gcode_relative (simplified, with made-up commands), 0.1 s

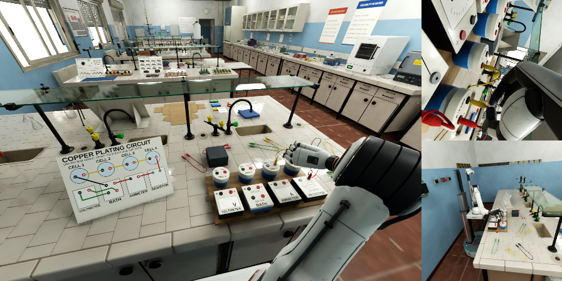R 569 -415 1053, 85 -31 -43, 35 93 3, 0, tips 24 53 155, 26 81 157, 9 62 105, -14 57 94, -31 55 85. Base. Camera 27 138 1599, 80 -15 -58, -18 -98 0

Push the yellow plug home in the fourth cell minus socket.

M100 (thumb) 0.0 1.7 0.0
M100 (index) 1.0 -2.4 0.1
